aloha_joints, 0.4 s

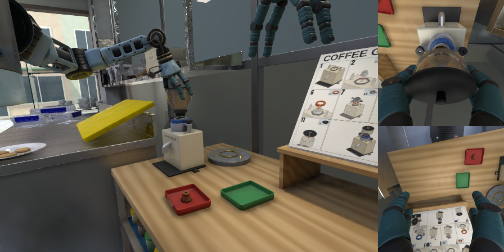R joints 98 12 -74 57 -93 109 136, 564 -78 389, 0 0 -100, 0 100 0, 112, tips 19 -66 131, 19 66 131, -19 66 131, -19 -66 131. L joints 57 72 -44 97 -107 88 117, 531 432 297, 34 5 -94, -16 99 0, 89, tips 19 53 133, 19 -52 133, -19 -55 132, -19 57 132. Torso joints 738. Base. Camera 256 -387 324, 35 92 -18, 93 -36 -6
[1.002, 1.262, -0.767, 1.690, -1.872, 1.530, 2.050, 0.79, 0.019, 0.053, 0.133, 0.019, -0.052, 0.133, -0.019, -0.055, 0.132, -0.019, 0.057, 0.132, 1.716, 0.206, -1.296, 0.990, -1.619, 1.903, 2.366, 1.00, 0.019, -0.066, 0.131, 0.019, 0.066, 0.131, -0.019, 0.066, 0.131, -0.019, -0.066, 0.131, 0.738, 0.000, 0.000, 0.000]

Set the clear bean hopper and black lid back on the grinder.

[1.002, 1.262, -0.768, 1.688, -1.875, 1.531, 2.050, 0.66, 0.019, 0.040, 0.134, 0.019, -0.031, 0.134, -0.019, -0.029, 0.134, -0.019, 0.032, 0.135, 1.716, 0.207, -1.296, 0.992, -1.618, 1.903, 2.368, 1.00, 0.019, -0.066, 0.131, 0.019, 0.066, 0.131, -0.019, 0.066, 0.131, -0.019, -0.066, 0.131, 0.738, 0.000, 0.000, 0.000]
